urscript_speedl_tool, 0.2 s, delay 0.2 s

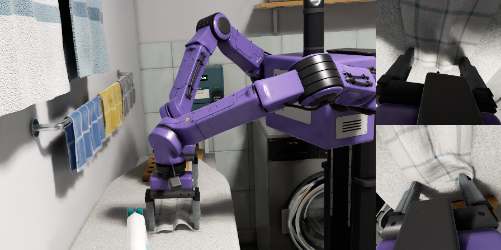R -54 459 1198, -1 100 0, -100 -1 6, 82. L -62 459 937, -2 100 0, 100 2 -5, 94. Base. Camera 612, -2 23 97, 100 7 0

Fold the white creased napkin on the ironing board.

speedl(in_tool([0.000, -0.038, -0.005, -0.07, 0.01, 0.00]), a=5) # right
rq_move(32) # right
speedl(in_tool([-0.001, 0.019, -0.005, 0.09, -0.01, 0.00]), a=5) # left
rq_move(0) # left
set_base([0.000, 0.000, 0.00])
